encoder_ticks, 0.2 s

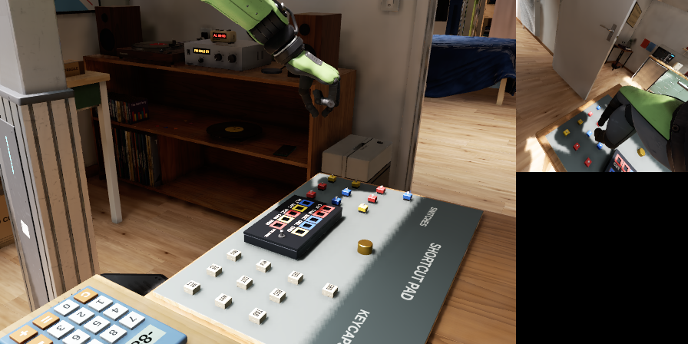R joints -34 51 101 -48 94, 318 -485 194, 13 3 -99, 58 -81 5, 0, tips 16 35 122, 17 55 122, 7 44 73, -10 40 66. Torso joints 897. Base. Camera -452 -1083 445, 65 66 -37, 72 -70 0
1665,2625,3194,1506,3112,0,16,35,122,17,55,122,7,44,73,-10,40,66,897,0,0,2048

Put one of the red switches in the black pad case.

1712,2589,3184,1426,3146,12,15,27,124,15,66,125,7,44,75,-10,41,66,897,0,0,2048
